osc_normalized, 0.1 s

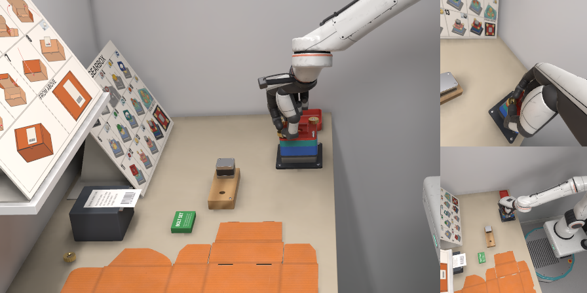R 508 -210 884, 2 -3 -100, 40 -92 4, 7, tips 25 46 154, 26 86 156, 9 62 102, -14 57 91, -30 56 82. Base. Camera 423 1433 1677, 13 -89 -44, -99 -11 -9

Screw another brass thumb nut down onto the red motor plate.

[-0.001, 0.005, -0.002, -0.011, 0.005, -0.279, 0.96, 0.000, 0.000, 0.000, 0.000, 0.000, 0.000, 0.000, 0.000, -0.009, 0.000, 0.006, -0.010, -0.002, 0.007, -0.010, 0.000, 0.000, 0.000]
